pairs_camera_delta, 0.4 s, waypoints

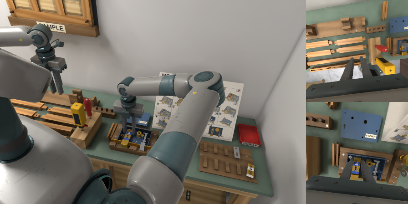R -116 140 996, -5 78 62, 98 17 -13, 31. L -440 -51 930, -5 78 63, 98 17 -13, 24. Base. Camera 805, 5 -77 -64

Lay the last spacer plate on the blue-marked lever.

R: position x=+1 y=-16 z=-13 | L: position x=+0 y=+0 z=+0 | base forward=+0 left=+0 turn_left=+0.0
